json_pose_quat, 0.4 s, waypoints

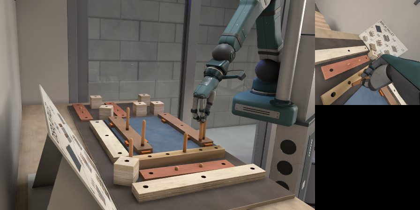R 97 505 151, 0 1 -100, 11 99 1, 3, tips 15 36 124, 24 52 126, 6 55 125. Base. Camera -357 1334 414, 60 -77 -24, -78 -62 5
{"arm": {"position": [0.097, 0.505, 0.151], "rotation": [0.001, -0.053, -0.999, -0.004], "gripper": 0.003, "thumb": [0.015, 0.036, 0.124], "index": [0.024, 0.052, 0.126], "middle": [0.006, 0.055, 0.125]}, "base": [0.000, 0.000, 0.000]}

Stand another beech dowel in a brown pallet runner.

{"arm": {"position": [0.162, 0.444, 0.169], "rotation": [0.000, -0.127, -0.992, -0.001], "gripper": 0.001, "thumb": [0.015, 0.045, 0.121], "index": [0.022, 0.049, 0.124], "middle": [0.006, 0.050, 0.123]}}
